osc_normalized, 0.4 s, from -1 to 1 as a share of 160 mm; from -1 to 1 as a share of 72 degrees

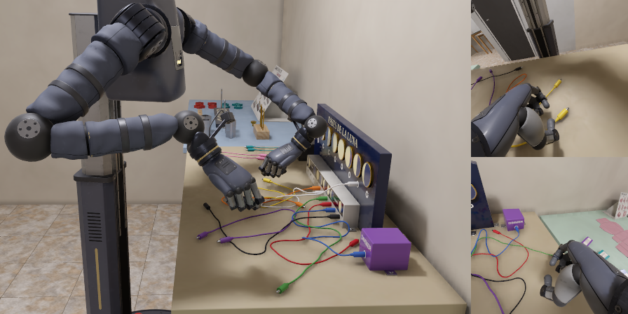R 335 -329 138, 22 26 -94, 77 -64 0, 10, tips 17 29 107, 18 65 107, 7 43 74, -10 40 66, -21 39 59. L 397 197 32, -19 28 -94, 83 55 0, 12, tips 17 -27 106, 18 -66 108, 7 -43 74, -10 -40 66, -21 -39 59. Base. Camera 375 -1307 558, -6 95 -30, 100 8 2

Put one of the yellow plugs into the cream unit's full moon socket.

[0.000, 0.000, 0.000, 0.000, 0.000, 0.000, 0.80, 0.000, 0.000, 0.000, 0.000, 0.000, 0.000, 0.000, 0.000, 0.000, 0.000, 0.000, 0.000, 0.000, 0.000, 0.000, -0.053, 0.090, -0.123, -0.004, -0.004, 0.043, 0.74, 0.000, 0.000, 0.000, 0.000, 0.000, 0.000, 0.000, 0.000, 0.000, 0.000, 0.000, 0.000, 0.000, 0.000, 0.000, 0.000, 0.000, 0.000]
